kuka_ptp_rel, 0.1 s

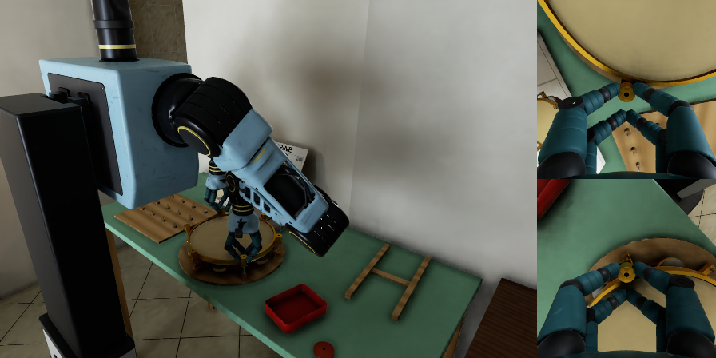R joints 34 26 -78 108 -141 91 129, 306 -41 78, -1 -1 -100, -62 79 0, 12, tips 18 -14 130, 19 14 131, -19 5 127, -19 -5 128. L joints 72 47 -108 93 -107 60 -138, 446 223 80, 1 0 -100, -98 20 0, 12, tips 20 14 130, 19 -15 131, -19 -6 127, -19 6 127. Torso joints 862. Base. Camera -268 -658 651, 68 62 -38, 67 -74 0

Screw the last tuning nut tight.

R: PTP_REL {A1 0.11, A2 -0.14, A3 0.08, A4 -0.05, A5 0.11, A6 0.14, A7 -0.01}
R: GRIP(0.0)
R: SET_thumb({thumb_x -0.1, thumb_y -5.0, thumb_z 2.1})
R: SET_index({index_x 0.0, index_y 9.3, index_z 5.0})
R: SET_middle({middle_x 0.0, middle_y 5.5, middle_z 3.5})
R: SET_ring({ring_x 0.0, ring_y -6.1, ring_z 3.6})
L: PTP_REL {A1 0.05, A2 0.17, A3 -0.01, A4 0.16, A5 -0.01, A6 0.02, A7 -0.03}
L: GRIP(0.6)
L: SET_thumb({thumb_x 0.7, thumb_y 4.5, thumb_z 2.0})
L: SET_index({index_x -1.0, index_y -8.0, index_z 4.0})
L: SET_middle({middle_x 0.0, middle_y -4.0, middle_z 2.0})
L: SET_ring({ring_x 0.0, ring_y 4.0, ring_z 2.0})
